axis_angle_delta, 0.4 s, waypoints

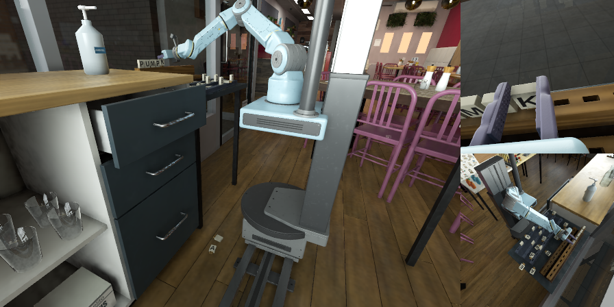R 793 -100 953, 98 0 -22, 0 -100 2, 31. Base. Camera -127 988 982, 37 -83 -42, -91 -42 3

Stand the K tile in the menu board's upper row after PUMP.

position: 0.0 0.0 -0.1; gripper: 4.6
base: 0.0 0.0 0.0
